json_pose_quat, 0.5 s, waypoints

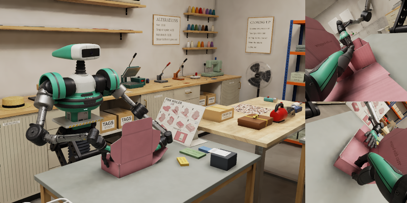R 440 -104 48, 1 2 -100, 2 100 2, 11, tips 15 36 122, 23 62 124, 6 62 123, -10 43 56, -22 41 51. L 446 131 9, -17 -49 -86, 2 87 -50, 27, tips 48 -106 74, 27 -144 97, 4 -153 102, -17 -145 97, -41 -129 77. Base. Camera 1655 -1031 726, -68 70 -21, 72 70 1
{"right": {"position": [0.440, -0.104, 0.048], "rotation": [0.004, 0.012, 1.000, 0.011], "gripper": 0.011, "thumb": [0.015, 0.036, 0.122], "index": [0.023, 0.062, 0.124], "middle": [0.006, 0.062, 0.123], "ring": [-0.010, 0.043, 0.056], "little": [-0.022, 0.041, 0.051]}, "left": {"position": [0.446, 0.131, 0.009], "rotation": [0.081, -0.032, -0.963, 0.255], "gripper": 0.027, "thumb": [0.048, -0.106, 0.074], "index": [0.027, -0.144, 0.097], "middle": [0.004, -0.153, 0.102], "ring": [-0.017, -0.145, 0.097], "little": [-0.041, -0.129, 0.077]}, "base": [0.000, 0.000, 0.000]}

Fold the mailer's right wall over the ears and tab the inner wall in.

{"right": {"position": [0.440, -0.107, 0.034], "rotation": [0.001, 0.014, 0.999, 0.033], "gripper": 0.000, "thumb": [0.016, 0.043, 0.121], "index": [0.023, 0.058, 0.123], "middle": [0.006, 0.060, 0.123], "ring": [-0.010, 0.042, 0.056], "little": [-0.021, 0.041, 0.051]}, "left": {"position": [0.444, 0.131, -0.001], "rotation": [0.090, -0.029, -0.963, 0.253], "gripper": 0.028, "thumb": [0.050, -0.105, 0.076], "index": [0.027, -0.143, 0.097], "little": [-0.041, -0.126, 0.079]}}
